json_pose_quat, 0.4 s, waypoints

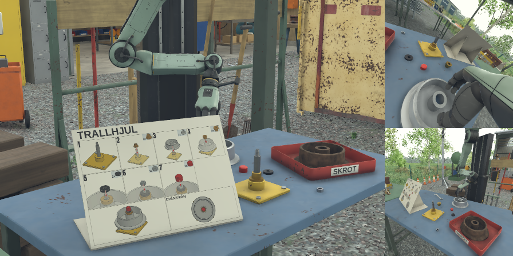R 226 73 103, 0 0 -100, 87 -49 0, 64, tips 20 15 149, 31 98 150, 8 98 150, -13 48 79. Base. Camera 2029 -529 614, -93 27 -25, 28 96 0
{"arm": {"position": [0.226, 0.073, 0.103], "rotation": [0.002, 0.864, 0.504, 0.000], "gripper": 0.064, "thumb": [0.020, 0.015, 0.149], "index": [0.031, 0.098, 0.150], "middle": [0.008, 0.098, 0.150], "ring": [-0.013, 0.048, 0.079]}, "base": [0.000, 0.000, 0.000]}

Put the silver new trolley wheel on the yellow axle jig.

{"arm": {"position": [0.242, 0.077, 0.054], "rotation": [-0.002, 0.864, 0.504, 0.003], "thumb": [0.020, 0.014, 0.149], "middle": [0.008, 0.097, 0.150], "ring": [-0.013, 0.048, 0.080]}}
